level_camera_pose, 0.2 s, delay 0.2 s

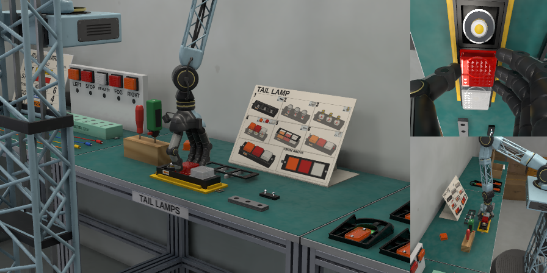R -59 605 2121, 2 100 -4, 70 2 72, 50, tips 0 -38 176, 30 34 178, 0 35 178, -30 35 178. Camera 669, 0 24 97, 100 0 0
R485651780502600496570502572050t500500500i500500500m500500500r500500500

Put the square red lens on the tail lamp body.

R485652780502600501570498572035t500514496i500492499m500492499r500493498
